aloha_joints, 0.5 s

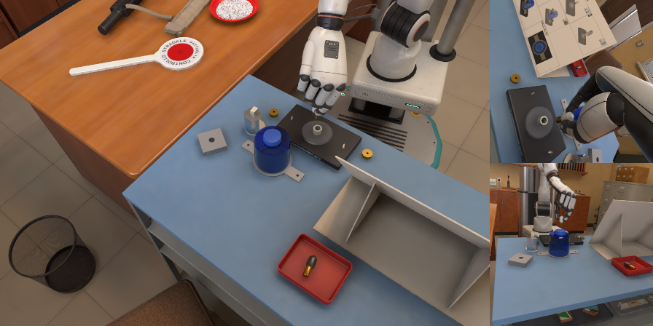R joints 27 -13 116 16 54 -84, 530 -145 142, 11 -19 -98, 92 39 3, 6, tips 21 46 177, 22 83 178, 9 65 89, -15 60 80, -31 60 72. Torso joints 311. Base. Camera 1239 -5 926, -50 -26 -82, -39 92 -5
[0.477, -0.222, 2.025, 0.287, 0.944, -1.470, 0.04, 0.021, 0.046, 0.177, 0.022, 0.083, 0.178, 0.009, 0.065, 0.089, -0.015, 0.060, 0.080, -0.031, 0.060, 0.072, 0.311, 0.000, 0.000, 0.000]

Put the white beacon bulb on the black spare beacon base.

[0.464, -0.239, 2.086, 0.325, 0.898, -1.474, 0.00, 0.022, 0.056, 0.174, 0.024, 0.073, 0.175, 0.009, 0.064, 0.089, -0.015, 0.060, 0.080, -0.031, 0.060, 0.072, 0.311, 0.000, 0.000, 0.000]
